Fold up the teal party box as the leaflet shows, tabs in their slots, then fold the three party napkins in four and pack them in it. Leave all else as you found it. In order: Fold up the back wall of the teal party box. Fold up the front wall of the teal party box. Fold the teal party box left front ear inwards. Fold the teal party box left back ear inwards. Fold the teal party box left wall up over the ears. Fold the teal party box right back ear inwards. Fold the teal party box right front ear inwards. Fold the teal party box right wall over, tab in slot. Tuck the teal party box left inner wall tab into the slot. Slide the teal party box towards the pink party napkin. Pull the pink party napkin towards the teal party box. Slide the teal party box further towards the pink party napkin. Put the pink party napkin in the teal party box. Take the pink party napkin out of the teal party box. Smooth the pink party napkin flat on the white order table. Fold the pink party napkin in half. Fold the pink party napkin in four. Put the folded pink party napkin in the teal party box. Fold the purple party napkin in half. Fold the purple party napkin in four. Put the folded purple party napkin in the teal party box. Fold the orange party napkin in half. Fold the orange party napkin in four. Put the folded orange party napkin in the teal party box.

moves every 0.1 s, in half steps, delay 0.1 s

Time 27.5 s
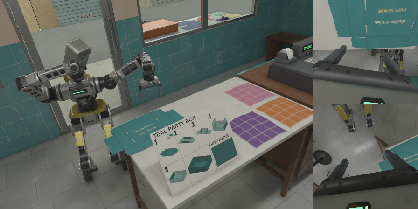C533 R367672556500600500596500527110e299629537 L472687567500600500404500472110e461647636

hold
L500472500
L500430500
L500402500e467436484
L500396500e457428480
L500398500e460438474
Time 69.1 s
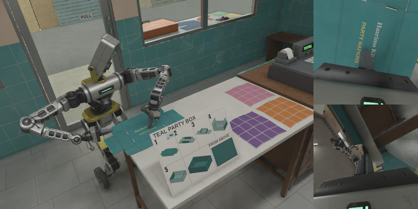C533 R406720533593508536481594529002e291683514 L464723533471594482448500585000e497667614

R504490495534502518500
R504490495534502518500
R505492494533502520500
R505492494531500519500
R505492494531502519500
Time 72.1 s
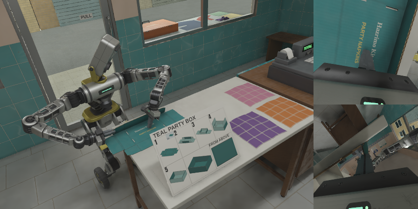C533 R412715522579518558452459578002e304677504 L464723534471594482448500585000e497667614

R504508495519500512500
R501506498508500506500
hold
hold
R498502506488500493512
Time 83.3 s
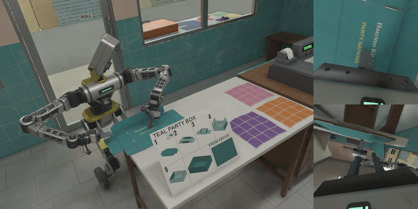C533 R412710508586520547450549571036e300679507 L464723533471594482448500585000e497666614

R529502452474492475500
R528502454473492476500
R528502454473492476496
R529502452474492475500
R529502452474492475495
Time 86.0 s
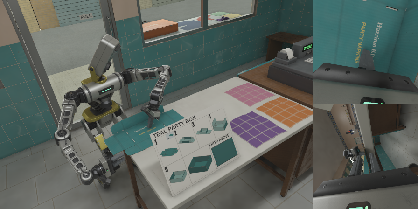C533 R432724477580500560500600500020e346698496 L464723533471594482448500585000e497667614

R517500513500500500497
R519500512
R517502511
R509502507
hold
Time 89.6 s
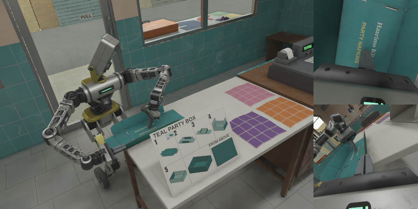C533 R433714486584509554550528418002e328695497 L464723533471594482448500585000e497667614

R495502509471500482500
R494502508471500482500
R494502508471498482500
R494504508468498483500
R495504509468500483500
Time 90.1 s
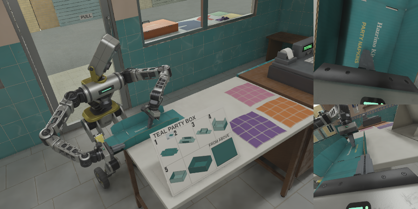C533 R431714489585509552552497415002e324696498 L464723533471594482448500585000e497667614

R495506509471500482500
R495506506471500482500
R495506506471500482500
R495508506471500482500e486502505
R495508506471500482500
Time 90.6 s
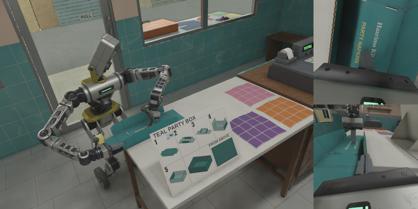C533 R430714491587509549549465420002e320698500 L464723533471594482448500585000e497667614

R496508505471500482500
R496510505471500482500
R496510505471500482500
R496510505472500484500
R499508502482500491500
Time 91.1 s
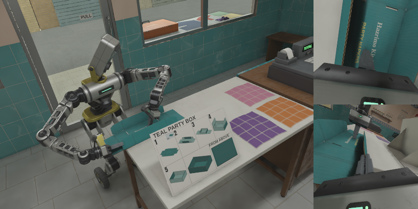C533 R428716494588507547541438433002e317700501 L464723533471594482448501585000e497667614

hold
hold
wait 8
R502504497500502500500
hold
hold
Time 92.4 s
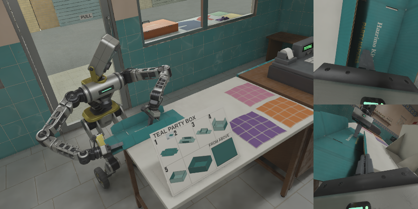C533 R428716494588507546538433437002e317701502 L464723533471594482448501585000e497667613

hold
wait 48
R505500494511500509500
R506498489523500516500
R506496489528500519500
R506496489530502520500
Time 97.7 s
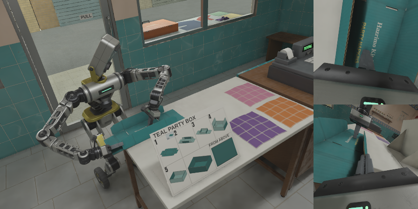C533 R429715493587508548544446429002e318699501 L464723533471594482448501585000e497667614

R507498488531502519500
R507498488528502519510
R507500488528500519500
R507500488529500518518e513484493
R507496491529500518500e513486493
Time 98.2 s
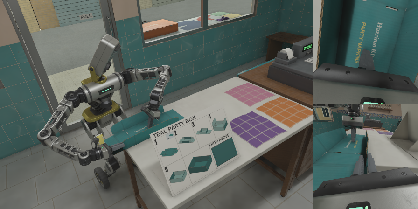C533 R430715490586510550551476417022e322697499 L464723533471594482448500585000e497667614

R507496491530502520509e512490494
R507500491531500519500
R506500489529500518509
R506502489529500518500
R507500491527500518500
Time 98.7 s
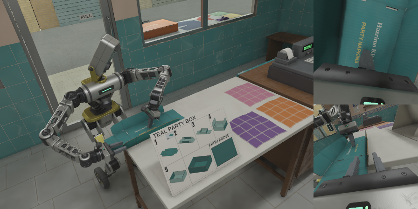C533 R432714488584510553552508415040e326695497 L464723533471594482448500585000e497667614

R505502494517500511500
hold
hold
hold
R489496489502504507497
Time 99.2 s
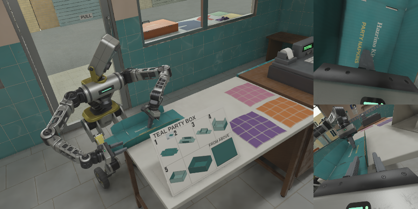C533 R432714487584510553551517416040e327695497 L464723533471594482448500585000e497667614

R477494480503508512500
R470492477503510515500
R473494479505512516496
R488494483507514521500
R501500488508516526496
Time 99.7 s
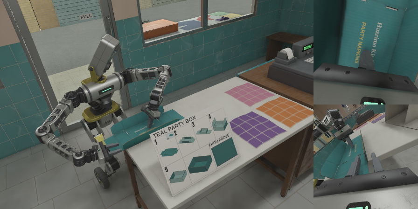C533 R426712482587520545539528412033e320690498 L464723533471594482448500585000e497667614

R507502491506518528500
R506504492506520528497
R506504492508520529500
R507502491509518527496
R509502492509518527500e506464495
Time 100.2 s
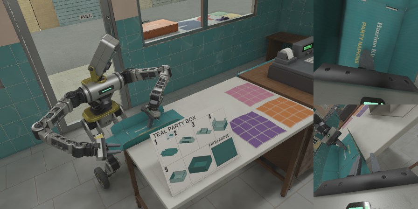C533 R428713480586540532515542410022e319682497 L464723533471594482448500585000e497667614

R508504493508518529496e510460497
R505502494508518529500e512462497
R503502492509518527497e515466497
R505504494509518527500e517466498
R505502494506518528496
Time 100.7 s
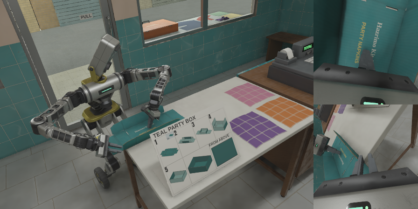C533 R429713478578559523488549414015e322672497 L464723533471594482448500585000e497667614

R505502494506518528500
R505502494508520529500
R503502492508520529500
R502502494509518527497
R502502494509518527497
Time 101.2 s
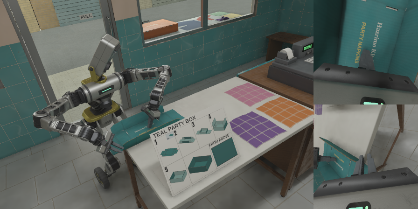C533 R430713477563576515461548422006e330663496 L464723533471594482448500585000e497667614

R502502494508520529497
R502500494506520528500
R504500495506518528500
R514506505508518526500
R527514518508518526500
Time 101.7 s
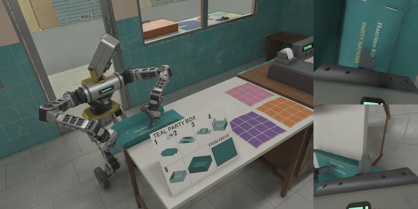C533 R431714476544589512436540434000e341655497 L464723533471594482448500585000e497667614

R531516522508516526500
R531514522508516526500
R530516523508518526500e572488518
R528514522507516523500e568492520
R519508512505510514500
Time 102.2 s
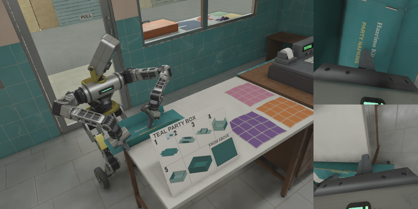C533 R439717482524596513419527448000e360652501 L464723533471594482448500585000e497667614

R508504503
hold
hold
R491502518
R482502534
R479500534
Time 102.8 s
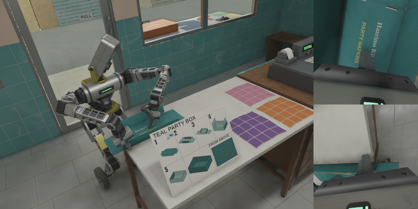C533 R439718486522597513417526450000e359650502 L464723533471594482448500585000e497667614

R481500528e471500492
R482502529e473502492
R486502532
R493500538
R499500540
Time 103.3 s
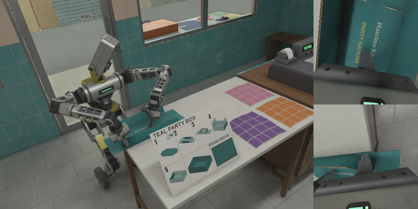C533 R434718494523597513417526450000e353649501 L464723533471594482448500585000e497667614

R508500542
R515500539
R523500536
R527502531
R526502522
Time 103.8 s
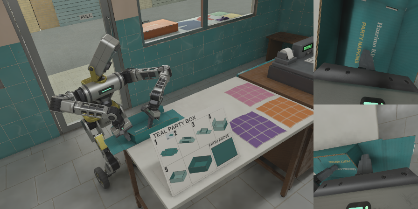C533 R438718505522597513417526450000e357646503 L464723533471594482448500585000e497667614

R525502517
R526500512
R528500509
R526500505
R523502503
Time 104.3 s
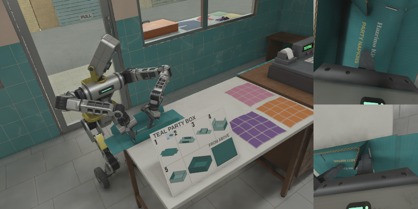C533 R445718508522597513417526450000e364647504 L464723533471594482448500585000e497667614

R521502499
R520502497
R512500497
hold
hold
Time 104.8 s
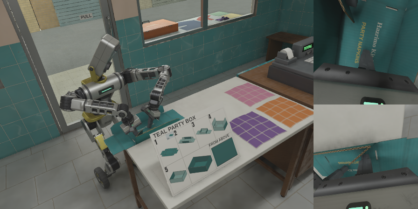C533 R449718508522597513417526450000e367648505 L464723533471594482448500585000e497667614

hold
R488502499
R477502497
R471502495
R471500495
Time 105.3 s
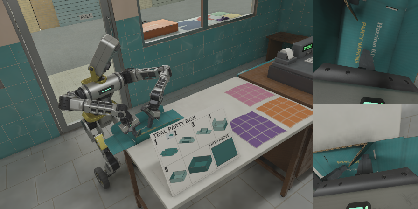C533 R446718508522597513417526450000e363647504 L464723533471594482448500585000e497667614

R472502491
R475502483
R476502479
R472500484
R455496496
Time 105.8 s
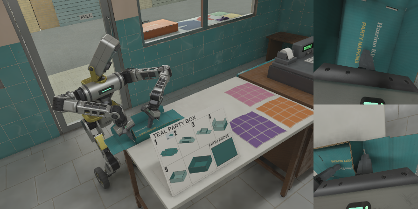C533 R438718505522597513417526450000e356647502 L464723533471594482448500585000e497667614

R440492509
R435492515e438482502
R433494519e434486504
R425496528e423506498
R419500536e416516498
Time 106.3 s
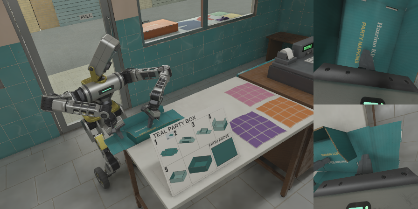C533 R422716508523597513417526450000e337645502 L464723533471594482448500585000e497667614

R418500540e416524501
R420500544e419530503
R434504560
R453508575
R485510569
